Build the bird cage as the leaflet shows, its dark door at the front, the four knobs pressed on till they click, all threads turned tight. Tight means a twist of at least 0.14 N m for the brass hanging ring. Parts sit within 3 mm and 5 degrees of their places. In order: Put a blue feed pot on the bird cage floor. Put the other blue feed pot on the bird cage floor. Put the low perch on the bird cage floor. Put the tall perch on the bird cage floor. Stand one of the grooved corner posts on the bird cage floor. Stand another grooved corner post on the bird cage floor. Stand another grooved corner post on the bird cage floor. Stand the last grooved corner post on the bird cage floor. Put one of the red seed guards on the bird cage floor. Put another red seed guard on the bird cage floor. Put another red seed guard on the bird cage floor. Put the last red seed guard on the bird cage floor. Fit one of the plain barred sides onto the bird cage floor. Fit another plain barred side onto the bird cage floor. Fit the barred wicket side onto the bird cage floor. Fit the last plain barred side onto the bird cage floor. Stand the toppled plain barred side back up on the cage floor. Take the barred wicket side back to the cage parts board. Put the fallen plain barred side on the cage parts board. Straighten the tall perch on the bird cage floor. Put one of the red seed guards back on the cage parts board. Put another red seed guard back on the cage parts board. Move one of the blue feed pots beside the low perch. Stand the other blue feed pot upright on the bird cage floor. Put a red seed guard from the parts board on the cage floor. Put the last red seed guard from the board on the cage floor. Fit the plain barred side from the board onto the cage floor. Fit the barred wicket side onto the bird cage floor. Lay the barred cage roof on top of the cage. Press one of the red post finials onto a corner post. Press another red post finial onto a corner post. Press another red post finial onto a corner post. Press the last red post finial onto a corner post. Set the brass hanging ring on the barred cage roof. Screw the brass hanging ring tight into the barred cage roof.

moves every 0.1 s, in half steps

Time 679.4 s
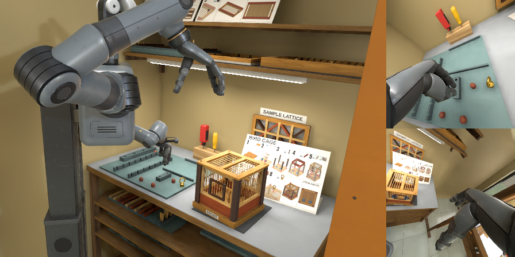C517 R503538470500600500598500521096t517487622i529606623m506607625r482607621e431524397 L474657616498600497480497402000t517461623i524447625m506448624r487460566e382591615

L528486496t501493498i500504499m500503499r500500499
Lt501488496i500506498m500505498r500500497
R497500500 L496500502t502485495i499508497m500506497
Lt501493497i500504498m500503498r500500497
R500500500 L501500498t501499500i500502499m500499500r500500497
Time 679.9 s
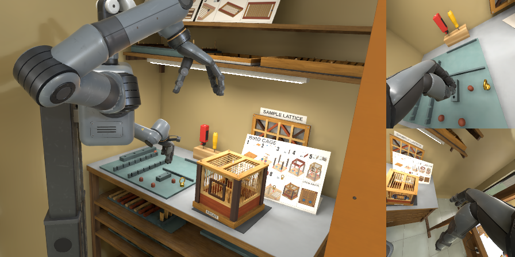C517 R503538470500600500598500521096t517487622i529606623m506607625r482607621e431524397 L475656616499600496479496402000t517457622i524447624m506450623r487460563e384591616

Lm500499500r500500497
Lr500499498
Lm500501500
Lt500499500i500501500m500499500
Lt500507501i501494501m500492501r500500502
Lt500516501i501485501m500484501r500501505
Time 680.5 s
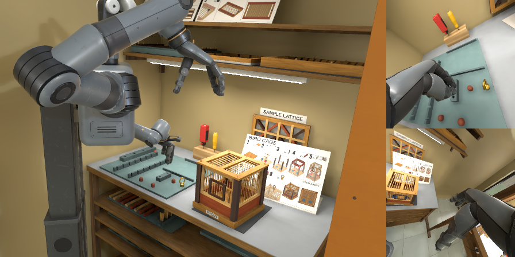C517 R503538469500600500598500521096t517487622i529606623m506607625r482607621e431524397 L475656616499600496479496402000t517460623i524446625m506447624r487459561e384592616

Lt500518500i502483500m500483500r500500506
Lm500487500r500500504
hold
Lt500503500
hold
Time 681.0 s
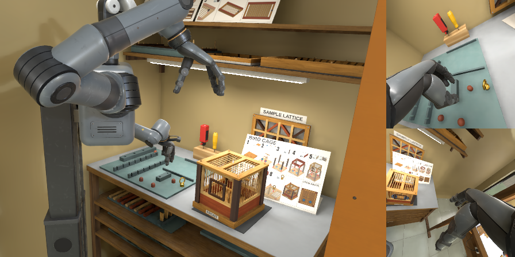C517 R503538469500600500598500521096t517487622i529606623m506607625r482607621e431524397 L475656616499600496479496402032t517477623i526429625m506428625r487459566e384592616

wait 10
L501500498
hold
hold
hold
L476506502500494500500
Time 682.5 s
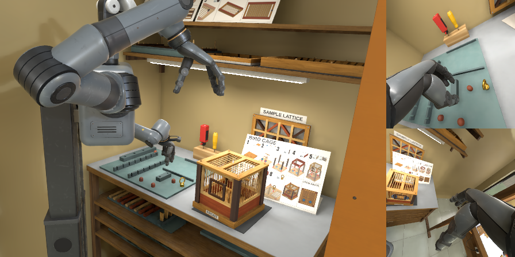C517 R503538469500600500598500521096t517487622i529606623m506607625r482607621e431524397 L476656616499600496479496402033t517478624i526429625m506428625r487459566e384592616

L450514507500488500500
L427524508503480500500
L411530509506474499500e446472472
L402530512507470500500e445468469
L404530511507470500500e452474464
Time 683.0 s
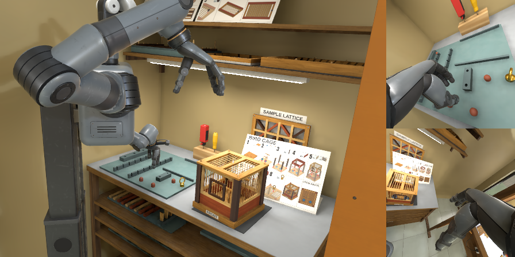C517 R503538469500600500598500521096t517487622i529606623m506607625r482607621e431524397 L455663618499600499499499400033t517478624i526429625m506428625r487459566e371585609

L417538508507474500500e462484467
L435544504507480500500e477494473
L463542503504488501500
L489536502
L500522500
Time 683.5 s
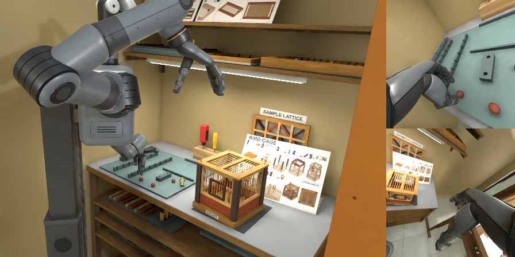C517 R503538469500600500598500521096t517487622i529606623m506607625r482607621e431524397 L441673619499600504515504401033t517478624i526429625m506428625r487459566e366584603

hold
hold
hold
hold
L499518502
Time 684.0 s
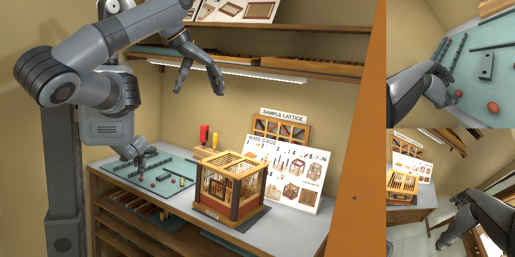C517 R503538469500600500598500521096t517487622i529606623m506607625r482607621e431524397 L441675619499600504515504401033t517478624i526429625m506428625r487459566e366585602

L499538502
L502540501
L500534500
L500520500e508506503
hold
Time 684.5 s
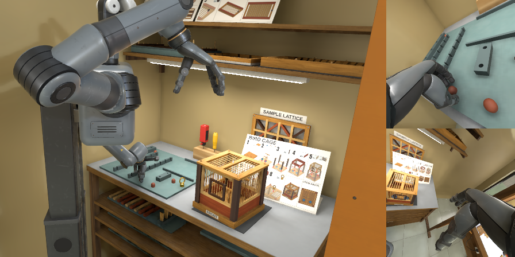C517 R503538469500600500598500521096t517487622i529606623m506607625r482607621e431524397 L441683620499600504515504401033t517478624i526429625m506428625r487459566e369589601

hold
hold
Lt500494500i499506500m500505500
hold
Lt500494500i499506500m500505500
Lt500495500i499506500m500505500
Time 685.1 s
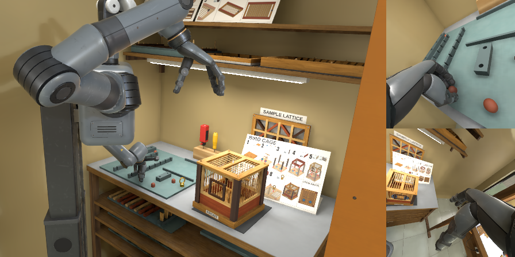C517 R503538469500600500598500521096t517487622i529606623m506607625r482607621e431524397 L441683620499600504514504401021t517472624i525435625m506433625r487459566e369589602

Lt500496500i499506500m500505500
Lt500496500i499506500m500505500
Lt500495500i499507500m500505500
Lt500500499i500501499m500503500
Lt501493498i500505498m500502499
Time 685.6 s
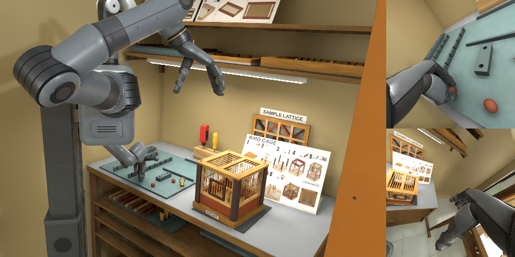C517 R503538469500600500598500521096t517487622i529606623m506607625r482607621e431524397 L441683620499600504514504401014t516471624i525440625m506439625r487459566e369589602

Lt502487496i499507497m500504497r500500497
Lt502482495i499509497m500506497
Lr500500497
Lr500500497
Lt502485495i499509497m500507497r500500497
